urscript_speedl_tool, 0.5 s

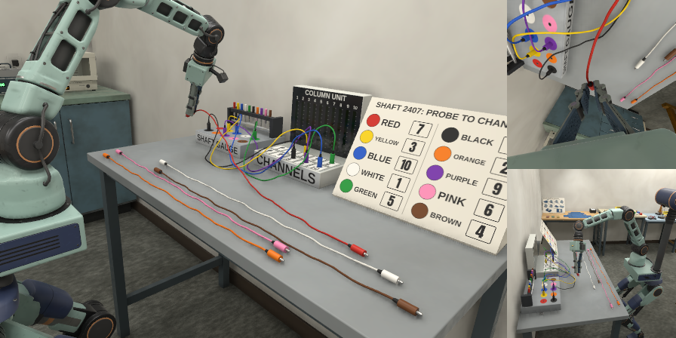R -201 231 1277, -27 88 39, -25 33 -91, 13. Base. Camera 402, 1 33 95, 100 -3 0

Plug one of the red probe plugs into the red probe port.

speedl(in_tool([0.017, -0.136, 0.030, -0.08, 0.50, -0.87]), a=5)
rq_move(255)
set_base([0.000, 0.000, 0.000])
